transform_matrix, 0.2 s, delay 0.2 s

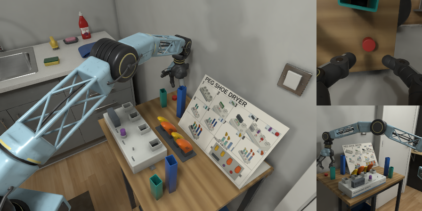R 927 -376 89, 8 6 -99, 81 58 10, 45, tips 0 -35 176, 30 125 157, 0 33 178, -30 122 159. Base. Camera -33 -449 753, 75 15 -64, 17 -99 -3
matrix: -0.582 0.809 0.083 0.927 0.813 0.578 0.065 -0.376 0.005 0.105 -0.994 0.089; gripper: 0.045; thumb: 0.000 -0.035 0.176; index: 0.030 0.125 0.157; middle: 0.000 0.033 0.178; ring: -0.030 0.122 0.159
base: 0.000 0.000 0.000

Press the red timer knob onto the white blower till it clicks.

matrix: -0.582 0.809 0.082 0.926 0.813 0.579 0.065 -0.374 0.005 0.105 -0.995 0.078; index: 0.030 0.124 0.157; ring: -0.030 0.126 0.156
